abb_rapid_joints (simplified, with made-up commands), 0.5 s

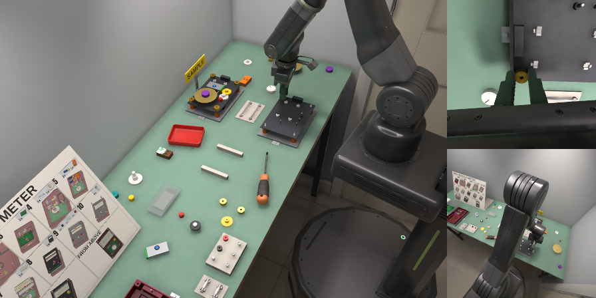R joints -1 43 108 0 28 164, 447 -60 56, 0 0 -100, -28 96 0, 18. Torso joints 492. Base. Camera -84 889 947, 45 -51 -73, -79 -61 -5
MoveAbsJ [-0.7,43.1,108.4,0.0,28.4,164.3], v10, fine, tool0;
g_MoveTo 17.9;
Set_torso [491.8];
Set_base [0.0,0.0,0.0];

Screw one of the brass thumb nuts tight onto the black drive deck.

MoveAbsJ [-0.8,43.1,108.3,0.0,28.7,105.7], v10, fine, tool0;
g_MoveTo 32.9;
Set_base [-0.1,0.2,0.0];
